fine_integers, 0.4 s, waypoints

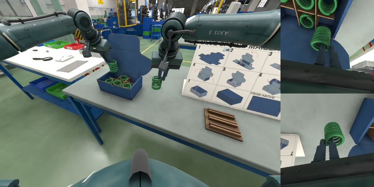R 504 -102 130, 27 -2 -96, 11 99 1, 10. L 641 179 161, 45 -20 -87, 42 91 1, 11. Base. Head 0 40. Camera 115 0 360, 76 0 -65, 0 -100 0
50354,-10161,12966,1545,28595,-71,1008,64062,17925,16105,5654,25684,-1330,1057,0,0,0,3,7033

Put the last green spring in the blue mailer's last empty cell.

50320,-10164,13054,1550,28586,-50,29,64412,17725,12580,5746,25654,-1358,0,-3,-9,-1,12,7030
